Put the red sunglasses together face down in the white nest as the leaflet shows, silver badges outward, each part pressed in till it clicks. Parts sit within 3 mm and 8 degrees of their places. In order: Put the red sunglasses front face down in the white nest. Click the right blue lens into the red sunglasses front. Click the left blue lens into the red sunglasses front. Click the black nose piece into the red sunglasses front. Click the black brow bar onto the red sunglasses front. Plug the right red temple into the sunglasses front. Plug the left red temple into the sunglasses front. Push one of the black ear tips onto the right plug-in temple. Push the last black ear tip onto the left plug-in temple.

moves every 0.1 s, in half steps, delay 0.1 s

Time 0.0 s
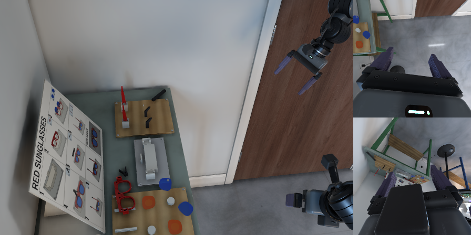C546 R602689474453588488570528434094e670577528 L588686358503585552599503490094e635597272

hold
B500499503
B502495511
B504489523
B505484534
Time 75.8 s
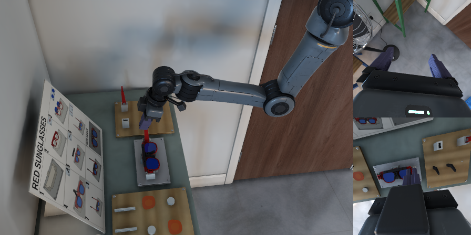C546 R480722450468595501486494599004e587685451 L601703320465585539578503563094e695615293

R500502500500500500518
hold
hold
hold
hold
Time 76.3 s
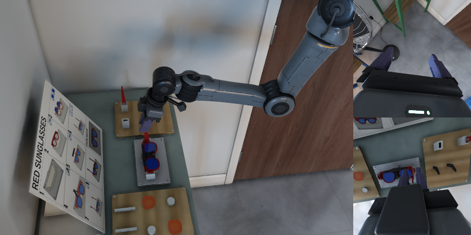C546 R480722450468595501486494599022e587685451 L601703320465585539578503563094e695615293

hold
R500470500
R500442500
R498426500
R498428502
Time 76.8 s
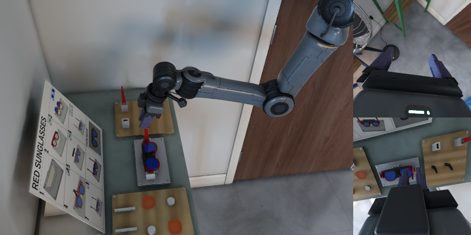C546 R480713450468595501486494599022e585684451 L601703320465585539578503563094e695615293

R492452515498500500500
R482478531496500501500
R470494555496500499500
R456498575494500499500
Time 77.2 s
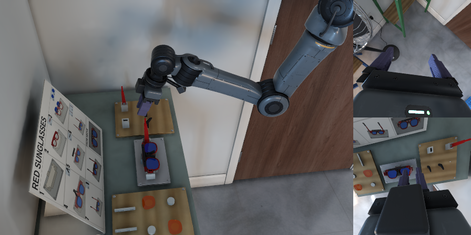C546 R477704455468595499486496599022e578682449 L601703320465585539578503563094e695615293

R450498588492500499500
R447500595492500499500
R447502595492498499500
R447506595492498499500
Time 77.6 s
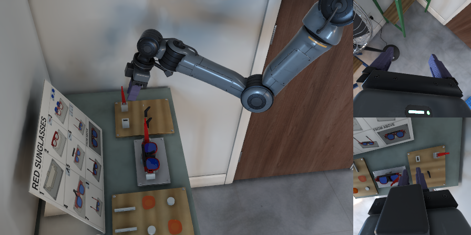C546 R466704474469595493485502599022e563675451 L601703320465585539578503563094e695615293

R450510590492500499500
R455512581494502499500
R466512561496500499500
R477508540
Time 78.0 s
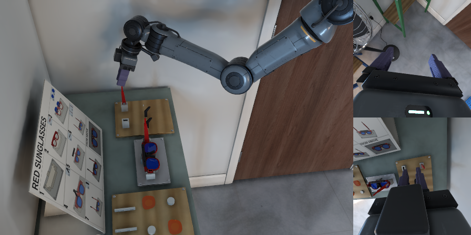C546 R456706491470595487485509598022e553667458 L601703320465585539578503563094e695615293

R490504518
hold
R500502502
hold
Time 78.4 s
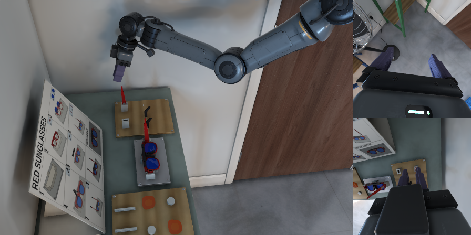C546 R454708496471595486484509598022e550663463 L601703320465585539578503563094e695615293

hold
hold
hold
R506520501498500500500
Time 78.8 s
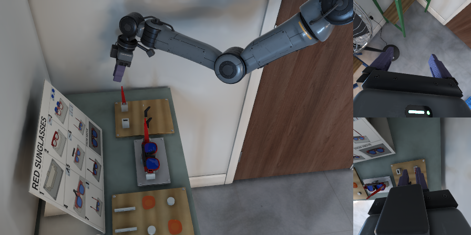C546 R453708497471595487485509598022e550663463 L601703320465585539578503563094e695615293

R511542505
R508552503
R504554501
R500554500
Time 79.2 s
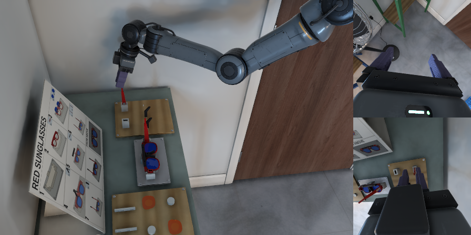C546 R455718497471594486485510598022e551664464 L601703320465585539578503563094e695615293

R500554500
R500544500
R500532500
R500516502
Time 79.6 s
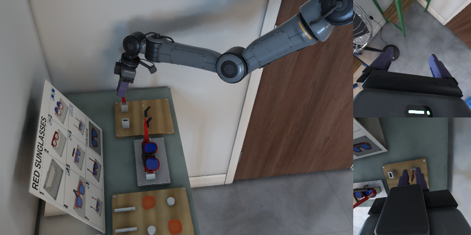C546 R455728497471594486485510598022e551664465 L601703320465585539578503563094e695615293

R500504502
hold
hold
R500500500500500500478
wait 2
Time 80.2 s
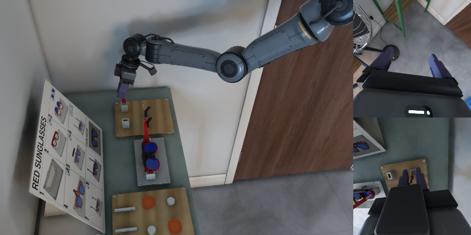C546 R455729497470594486485510598022e551664466 L601703320465585539578503563094e695615293

hold
hold
hold
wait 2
R500474500
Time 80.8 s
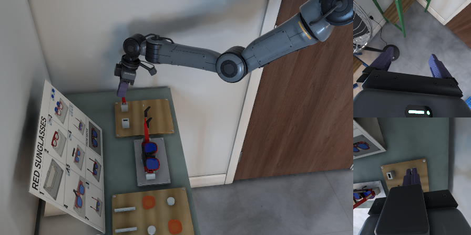C546 R455729497471594485485510598004e551664465 L601703320465585539578503563094e695615293

R500446500
R498432500
R500434498
R504454485
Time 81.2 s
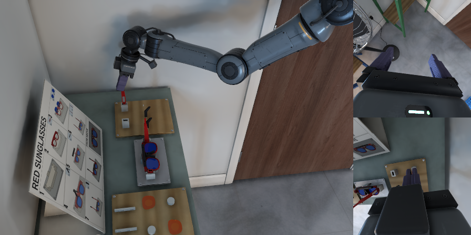C546 R455717498470594486485510598004e551664463 L601703320465585539578503563094e695615293

R512478468
R520494445
R525500424
R529502409502500500500
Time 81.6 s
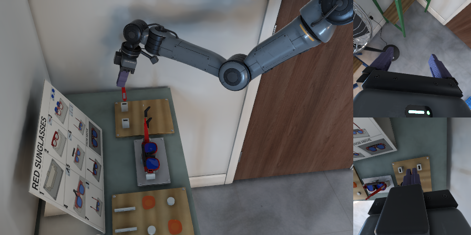C546 R458712488470594486485510598004e556670455 L601703320465585539578503563094e695615293

R531502405
R532502402
R532500402
R532500402500500500500
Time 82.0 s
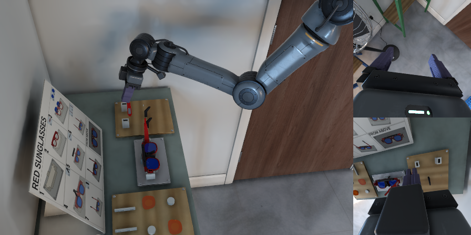C546 R465712467470595487485509598004e567677445 L601703320465585539578503563094e695615293

R530502403
R530504403502500500500
R532504402
R532508402
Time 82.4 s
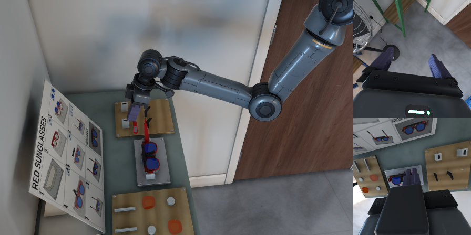C546 R471712448470595488485508599004e575681441 L601703320465585539578503563094e695615293

R530510403
R529512409
R528514417500498500500
R519514439
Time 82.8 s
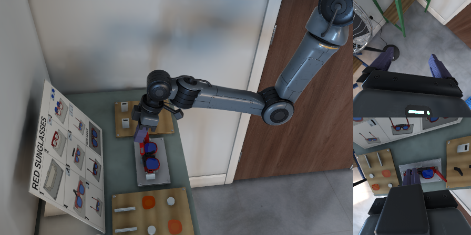C546 R479715424470595489485507599004e584684440 L601703320465585539578503563094e695615293

R511514462500500500500
R506510485
hold
hold
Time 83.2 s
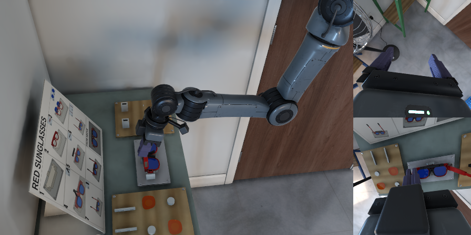C546 R482717417470595489485507599004e585684441 L601703320465585539578503563094e695615293

R498500500
hold
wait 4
R502500500
R506502499
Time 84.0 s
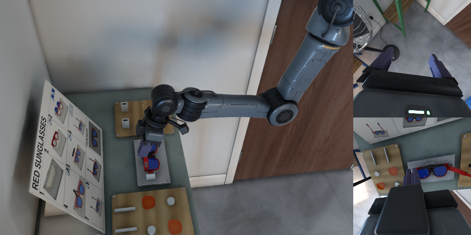C546 R482717417470595489485507599004e585684440 L601703320465585539578503563094e695615293

R510502501500500502500
R510502501
R510504501
R510504501502500500500
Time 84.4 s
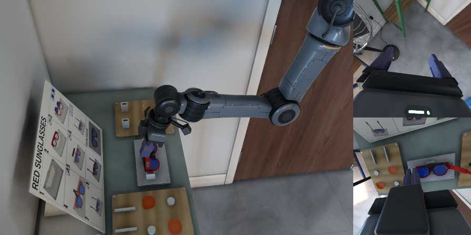C546 R483718417469594489485507599004e587685441 L601703320465585539578503563094e695615293

R508504501
R504506501
R500510500
R500512500
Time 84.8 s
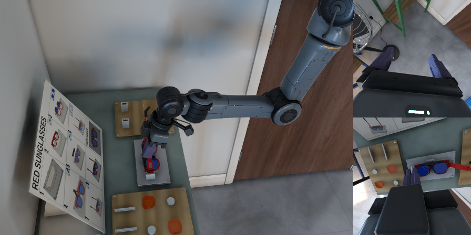C546 R485719417469595490485506599004e589685442 L601703320465585539578503563094e695615293

R500510500
R500510500
R502510500
R502510502
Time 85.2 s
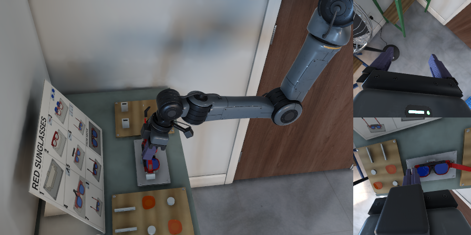C546 R485721417469595490485506599004e589685442 L601703320465585539578503563094e695615293

R504514501
R504518501
R506522501
R506526501
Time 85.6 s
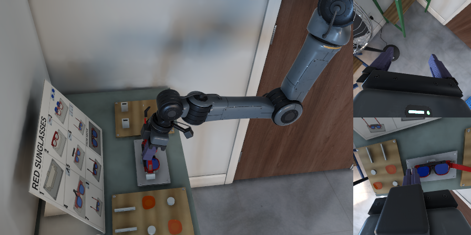C546 R485721417469595489485506599004e589685442 L601703320465585539578503563094e695615293

R508532501
R504502499500500500500
R502500500
hold
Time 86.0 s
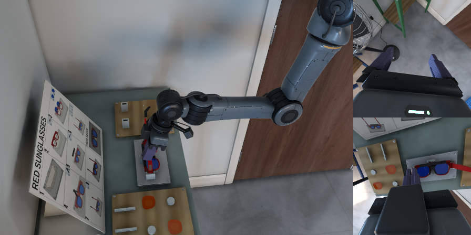C546 R485721417469594489485506599004e589685442 L601704320465585539578503563094e695615293

hold
hold
hold
R502502500500500500518
hold
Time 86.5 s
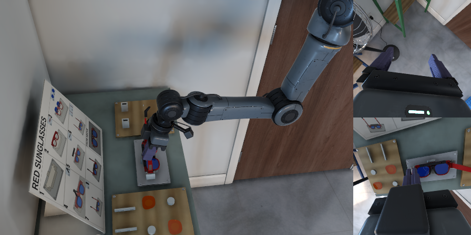C546 R485722417469594489485506599004e589685442 L601703320465585539578503563094e695615293

hold
hold
hold
R498498500
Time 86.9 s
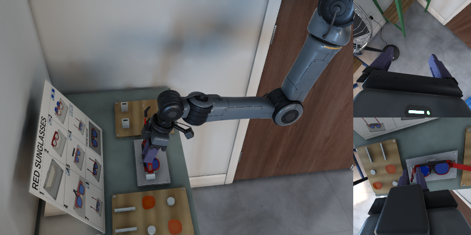C546 R485722417469594489485506599022e590685442 L601703320465585539578503563094e695615293

hold
hold
hold
R500474500
R500446500
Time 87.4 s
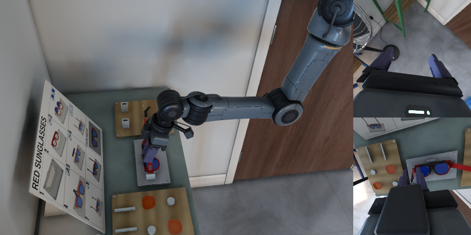C546 R485721417469595489485506599022e589685442 L601703320465585539578503563094e695615293

R498426500
R498420500
R499438506
R499462518502500500500
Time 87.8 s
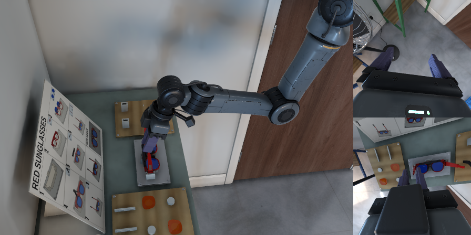C546 R485707417469594489485506599022e586684442 L601703320465585539578503563094e695615293

R496482543
R493494566502500502500
R492502586
R490502600504500501500
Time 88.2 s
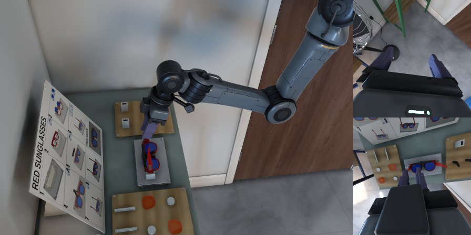C546 R484702429468594491484505599022e585684443 L601703320465585539578503563094e695615293

R489502605
R489508605504502501500
R492528596
R492550586504500501500
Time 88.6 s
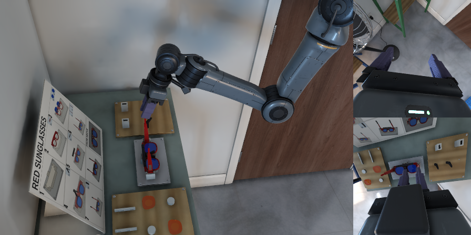C546 R482703452467594493485502599022e583684443 L601703320465585539578503563094e695615293

R494572572
R494584559
R495584549502500502500
R494576543
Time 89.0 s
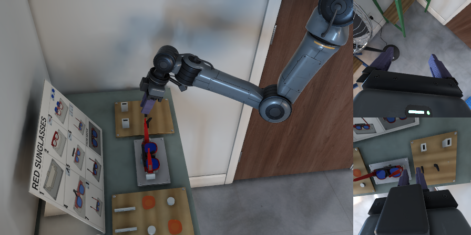C546 R480717466467594494485501599022e583684443 L601703320465585539578503563094e695615293

R497558533
R497536521
R499516508502502500500
R500504502
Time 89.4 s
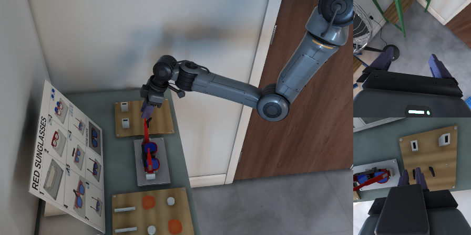C546 R480730473467594494484500599022e583684445 L601703320465585539578503563094e695615293

hold
hold
hold
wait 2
R506520501
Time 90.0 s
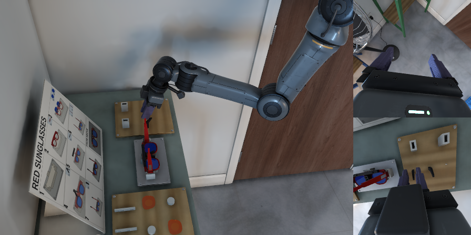C546 R480731473467594495485500599022e583684445 L601703320465585539578503563094e695615293

R512540500
R512550500
R506548501
R500540502
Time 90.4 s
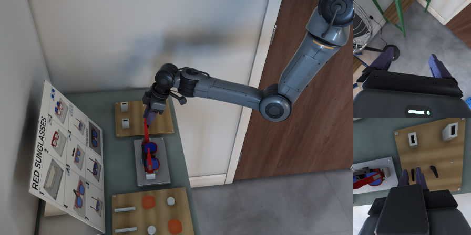C546 R482741473467594495485500599022e585684445 L601703320465585539578503563094e695615293

R500530500
R500516500
hold
hold
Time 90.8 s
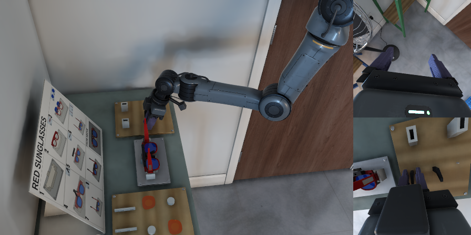C546 R482745473467594495485500599022e585684446 L601703320465585539578503563094e695615293

hold
R500500500500498500478
hold
hold
hold
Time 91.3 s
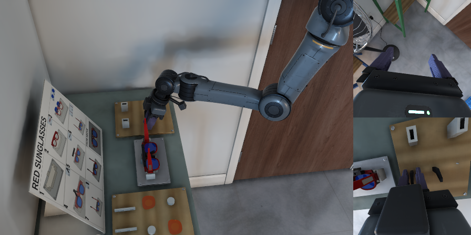C546 R482745474467594495485500599022e585684446 L601703320465585539578503563094e695615293

hold
hold
hold
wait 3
R500476500
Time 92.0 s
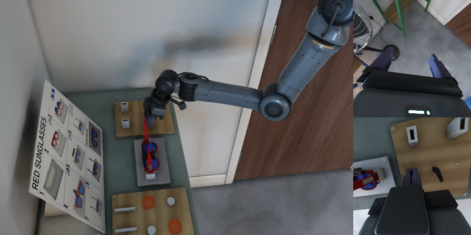C546 R482745473467594495484500599007e585684446 L601703320465585539578503563094e695615293

R500450500
R500428498
R499414494
R500406488
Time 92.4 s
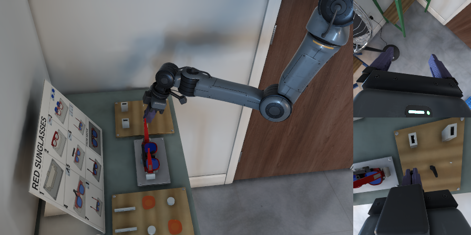C546 R482732473466594495485499599007e585684444 L601703320465585539578503563094e695615293

R500404484
R499406480
R499408476
R499418466
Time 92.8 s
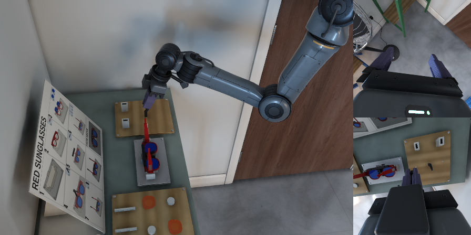C546 R482711469466594495485499599007e582684445 L601703320465585539578503563094e695615293

R501436451
R500462433
R501486425
R501510439
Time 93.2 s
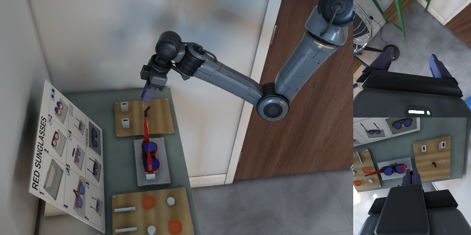C546 R482699457467594495485499599007e582684445 L601703320465585539578503563094e695615293

R500524462
R499534482
R499536496
R502524500
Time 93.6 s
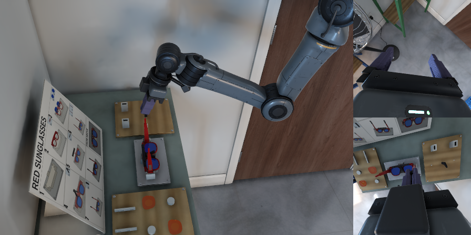C546 R482705450467594495485500599007e585684445 L601703320465585539578503563094e695615293

R500506500500500502500
hold
hold
hold
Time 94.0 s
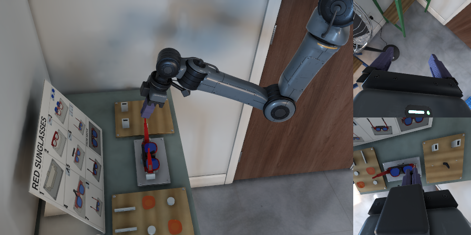C546 R482707450466594495484499599007e586685445 L601703320465585539578503563094e695615293

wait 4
R500504500
R500508502
R500510502
R500510500
R500510498
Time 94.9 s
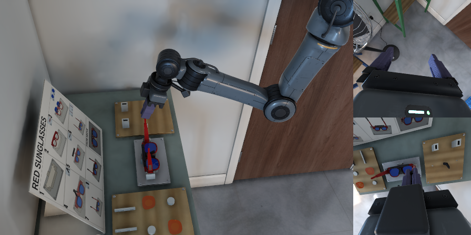C546 R482708450466594495484499599007e586685445 L601703320465585539578503563094e695615293

R500510500
R500510500
R500510500
R502512500
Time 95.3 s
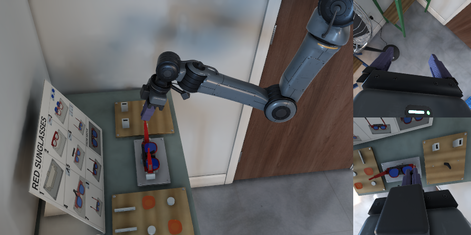C546 R482710450466594495484499599007e587685445 L601703320465585539578503563094e695615293

R502514500
R502516500
R500512500
R502514500
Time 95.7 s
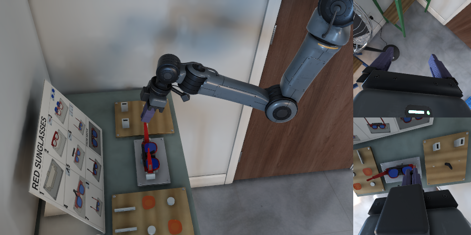C546 R482712450466594495485499599007e588685445 L601703320465585539578503563094e695615293

R504518499
R506520499
R506522499
R504520499
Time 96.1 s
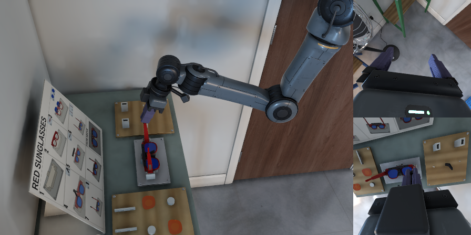C546 R482714450466594495485499599007e588685445 L601703320465585539578503563094e695615293

R504518499
R506520499
R508526499
R510530499
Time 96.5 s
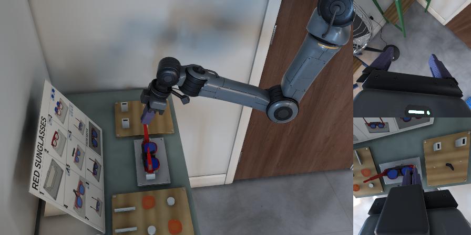C546 R482715450465593495485499599007e589685445 L600703320465585539578503563094e695615293

R504502499500500498500
hold
hold
hold
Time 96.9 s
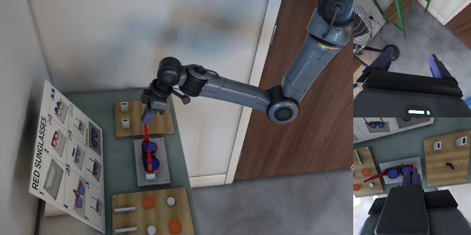C546 R482715450465594495485500599007e589685445 L601703320465585539578503563094e695615293

hold
hold
R500500500
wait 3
R500500500500500500515
hold
hold
